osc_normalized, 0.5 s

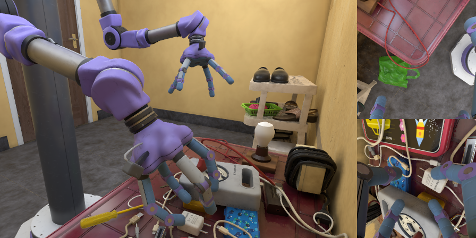R 717 -249 608, 55 10 -83, -70 59 -40, 74, tips 0 -47 179, 47 0 178, 0 47 179, -47 0 179. L 560 220 748, 15 -30 -94, -31 -92 25, 195, tips 0 111 179, 144 0 160, 0 -110 179, -143 0 160. Camera 831 -609 893, -37 88 -29, 92 39 1

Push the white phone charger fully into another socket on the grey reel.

[0.008, 0.011, -0.120, -0.001, 0.000, 0.027, 0.49, 0.000, 0.070, -0.017, -0.099, 0.000, -0.024, 0.004, -0.110, -0.027, 0.105, 0.000, -0.030, 0.016, -0.068, 0.037, -0.108, 0.058, 0.036, -0.75, 0.000, -0.098, -0.002, 0.000, 0.000, 0.000, 0.000, 0.105, -0.002, -0.008, 0.000, -0.005]
